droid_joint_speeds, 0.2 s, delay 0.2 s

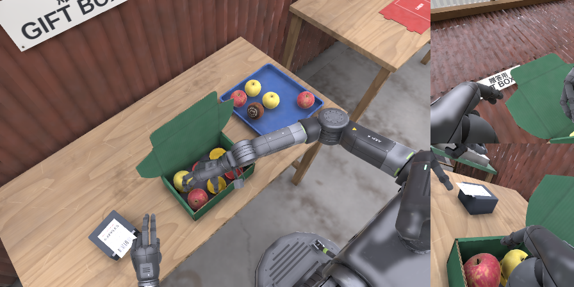R joints 84 -1 -87 72 66 -39 31, 519 232 900, -2 31 -95, 63 74 23, 95, tips 15 -8 124, 23 101 126, 6 102 126, -10 41 61, -21 40 56. L joints -6 52 22 90 -23 47 84, 481 440 970, 78 -51 -37, -31 21 -93, 96, tips 15 12 123, 24 -105 124, 6 -106 125, -10 -40 67, -21 -39 60. Torso joints 248. Camera 177 418 1855, 41 -31 -86, -64 -77 -2

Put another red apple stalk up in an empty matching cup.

[0.12, 0.61, 0.01, 0.59, -0.06, -0.13, 0.09, 0.00, 0.000, -0.005, 0.000, 0.005, -0.003, 0.004, 0.000, 0.000, 0.000, 0.001, 0.001, 0.007, -0.002, 0.000, 0.007, 0.00, 0.00, 0.01, 0.00, 0.00, 0.00, 0.00, 0.00, 0.000, 0.000, 0.000, 0.000, 0.000, 0.000, 0.000, 0.000, 0.000, 0.000, 0.000, 0.000, 0.000, 0.000, 0.000, -0.003]
